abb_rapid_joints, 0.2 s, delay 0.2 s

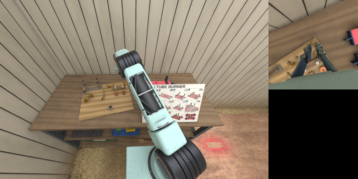R joints -26 63 -13 58 5 43 25, 730 212 87, 30 -4 -95, -11 -99 0, 18. Torso joints 444. Base. Head -2 48. Camera -2 132 728, 66 -2 -75, -3 -100 0
MoveAbsJ [-26.2,63.5,-13.2,57.9,4.8,43.5,25.0], vmax, fine, tool0;
g_MoveTo 18.0;
Set_torso [444.1];
Set_base [0.0,0.0,0.0];
Set_head [-1.9,48.4];

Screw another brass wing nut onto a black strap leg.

MoveAbsJ [-26.0,64.6,-13.0,57.5,4.9,42.6,25.0], vmax, fine, tool0;
Set_base [0.1,-0.1,0.0];
